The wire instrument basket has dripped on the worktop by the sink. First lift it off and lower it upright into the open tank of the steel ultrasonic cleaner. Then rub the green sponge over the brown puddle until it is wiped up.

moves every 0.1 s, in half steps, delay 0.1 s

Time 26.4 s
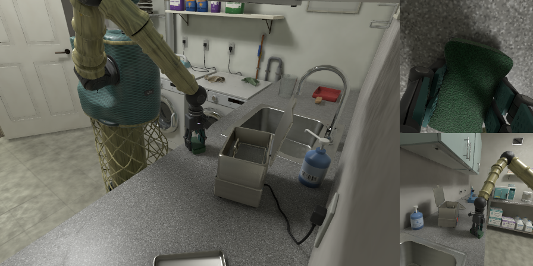C531 R492638460501600500411501454052e419492430

R459504477
R478502486
hold
hold
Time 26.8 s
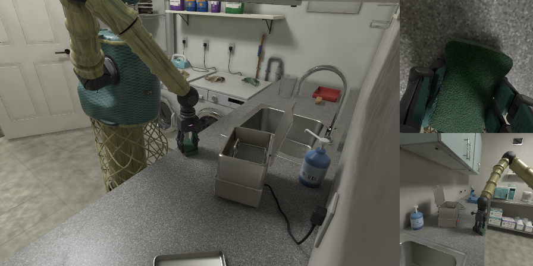C531 R486638456501600500411501454052e412490427

hold
R497504499501500502530
Re499506494
hold
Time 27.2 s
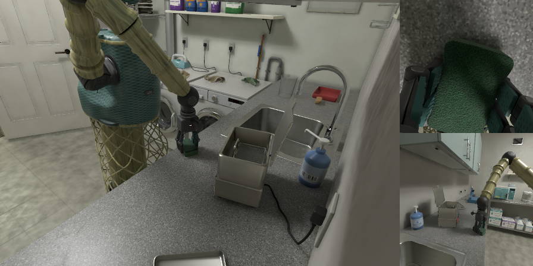C531 R485638456500600500411500454065e412491427

hold
hold
hold
R500492500
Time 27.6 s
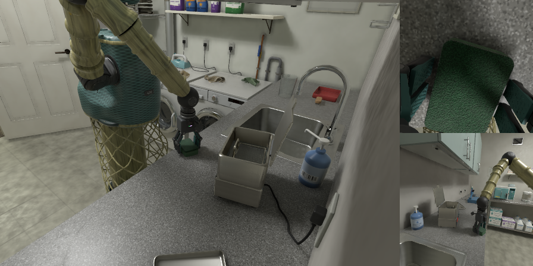C531 R485639456500600500411500454082e412491426

R500478500
R501456502
R505436502
R522432505e469484504
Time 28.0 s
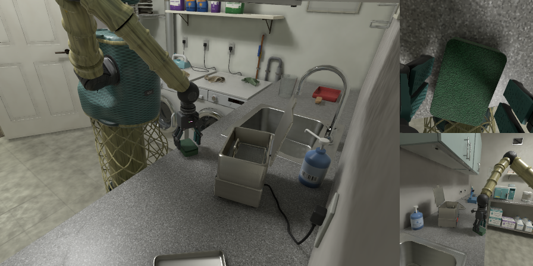C531 R485634456500600500411500454082e408489427

R545440512e496492506
R569452516e526498512
R586462520e548504518
R589468521e555508519
